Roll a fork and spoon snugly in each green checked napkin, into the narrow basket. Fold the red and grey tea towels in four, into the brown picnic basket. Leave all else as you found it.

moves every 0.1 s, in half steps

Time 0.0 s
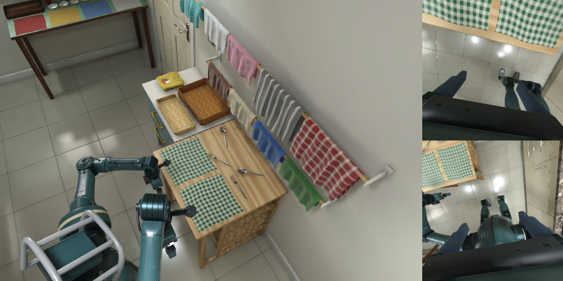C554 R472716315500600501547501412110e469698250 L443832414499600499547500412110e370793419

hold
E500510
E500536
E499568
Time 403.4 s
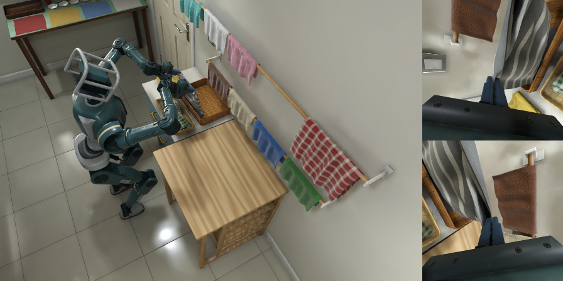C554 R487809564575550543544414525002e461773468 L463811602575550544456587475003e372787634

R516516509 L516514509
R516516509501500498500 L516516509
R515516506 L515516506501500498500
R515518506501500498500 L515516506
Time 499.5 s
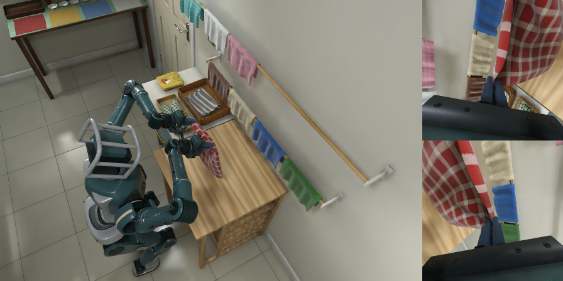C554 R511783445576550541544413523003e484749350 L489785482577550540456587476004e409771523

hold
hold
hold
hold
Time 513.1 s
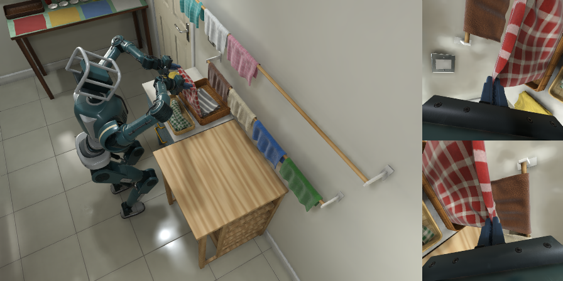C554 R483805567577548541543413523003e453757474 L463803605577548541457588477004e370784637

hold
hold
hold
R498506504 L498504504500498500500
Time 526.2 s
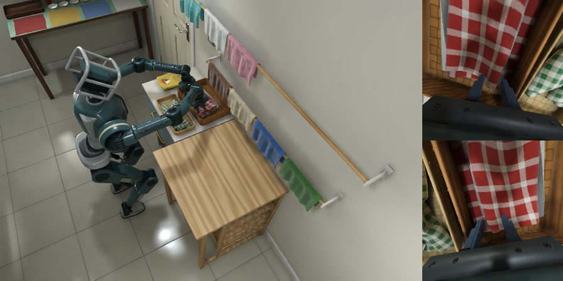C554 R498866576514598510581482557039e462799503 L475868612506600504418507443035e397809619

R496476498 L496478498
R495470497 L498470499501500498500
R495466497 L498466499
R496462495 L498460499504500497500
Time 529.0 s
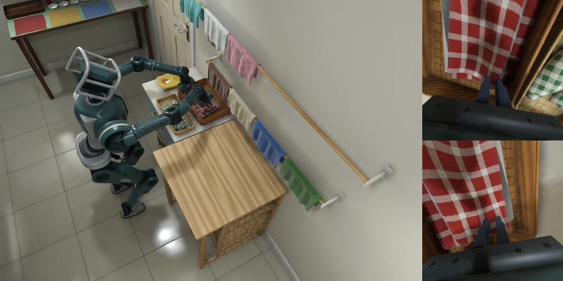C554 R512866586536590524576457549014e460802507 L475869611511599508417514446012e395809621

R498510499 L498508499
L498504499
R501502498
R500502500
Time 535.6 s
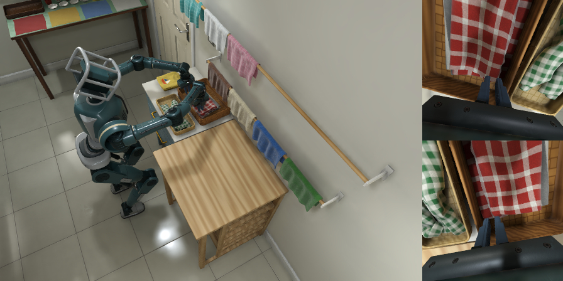C554 R497858571506600504584493554011e463798501 L473860610507600504417508445012e396807621

R500444500504500493534 L497444501505500496533
R496440498505500491500e503460479 L496440500506500494500
R492432498507500492540e500452475 L493432496505500491540
R487430495506500494540 L489430496504500493540
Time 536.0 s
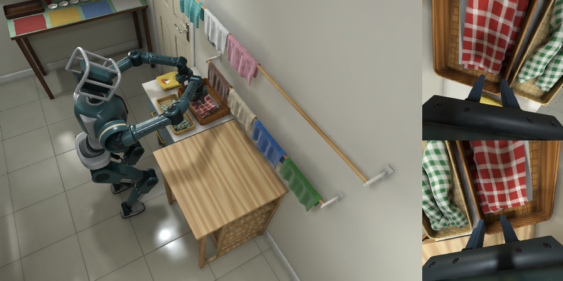C554 R496846570511599507583487554033e463789497 L473848610512599507417514446034e393799623

R485432494504500493540 L485432494504500493540
R489444496505500491540 L489444494505500491540
R492460498505500491540 L490460497504500493540
R496480498502500496540 L496480500504500497540
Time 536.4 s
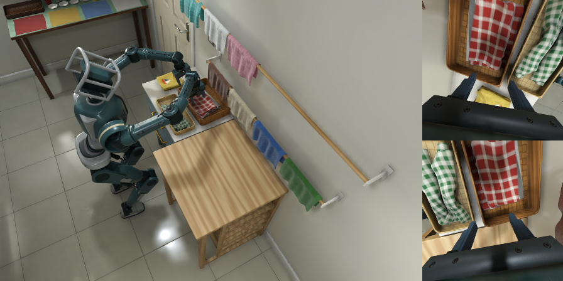C554 R493834569517598510582480553069e463783492 L470836609517598511418520446070e390794625

R498494499500500500540 L500492500501500498540
L501500498500500500500
L500502500
hold
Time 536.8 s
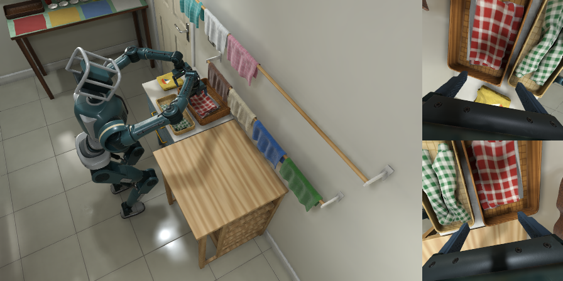C554 R493833569517598511582480553109e463782492 L470835609517598511418521446110e390794626

hold
R494498490504502497500 L489498499502500496500
R486492476507502492500 L472492496505500491500
R471486452506502489500e506472430 L449484493508500490500
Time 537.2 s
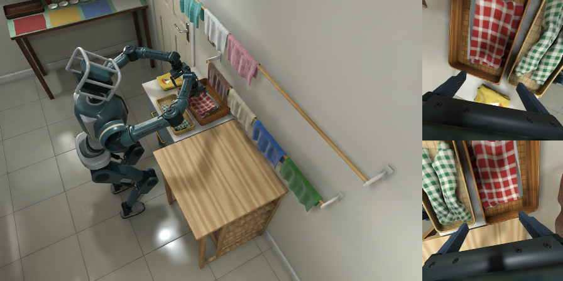C554 R491833566521597513582475552109e464781487 L466834608521597514419525447110e387794628

R457482433506504489500e503466412 L427480487508500490500
R449482422508504490500e498470403 L416482486506500489500
R448484417508502490500 L412484486506500489500
R451488414505502491500 L413488489505500491500e433492534
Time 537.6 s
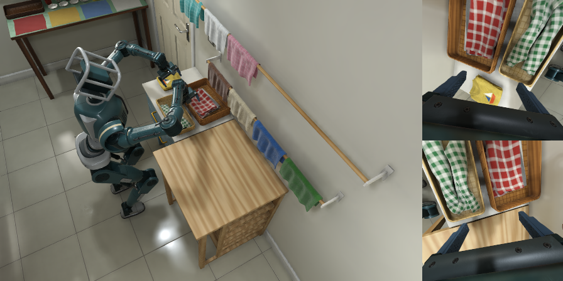C554 R480829549529594518580466549109e463775467 L449831606529594519422534448110e374793637

R454492413503504495500 L413494493505502496500e434492530
R454494406503504495500 L409496496505502496500
R455496400503504495500 L408498497503502495500
R456496401503504495500 L411498497503502495500
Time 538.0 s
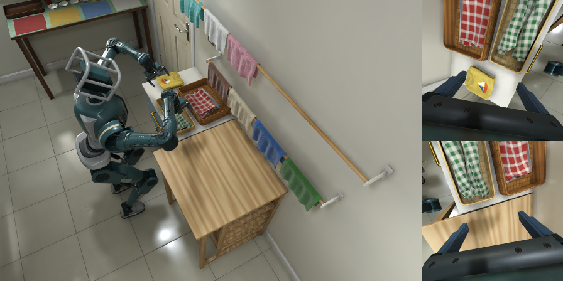C554 R471828529534592520580460545109e460775446 L429830605534592521423540451110e359792643

R462496411500504496500 L419498499502502496500
R472496427500504496500e471514429 L436498501504502497500
R480498450503504495500 L456498501505502496500
R489498471 L475500500502502496500
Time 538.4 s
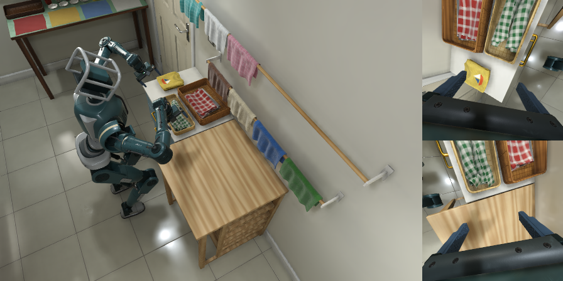C554 R465828515539590521579456542109e454779431 L417829604538590523424544453110e347793646

hold
hold
hold
L500500500
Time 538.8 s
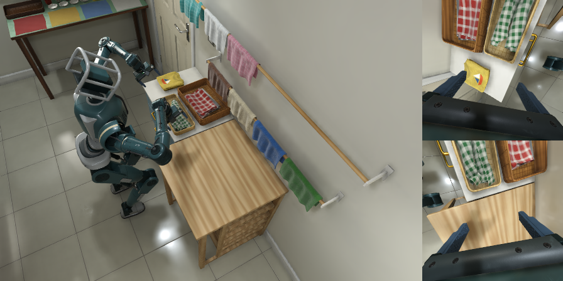C554 R465828515539590521580456542109e453779429 L417829605538590523423544453110e345794646

hold
hold
hold
hold
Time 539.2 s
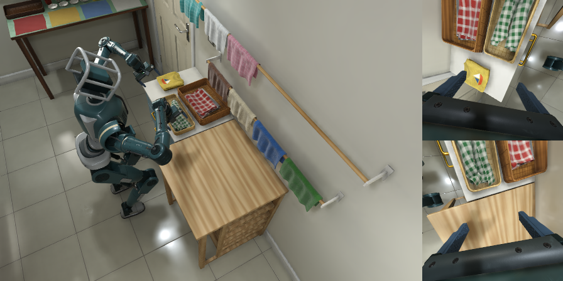C554 R465828515539590520580456542109e453779429 L417829605538590523423544453110e345794646

hold
hold
hold
hold
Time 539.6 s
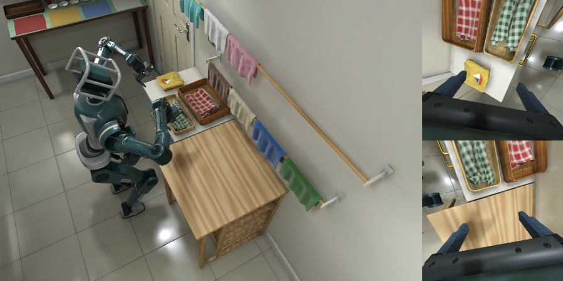C554 R465828515539590520580456542109e453779429 L417829605538590523423544453110e345794646

done
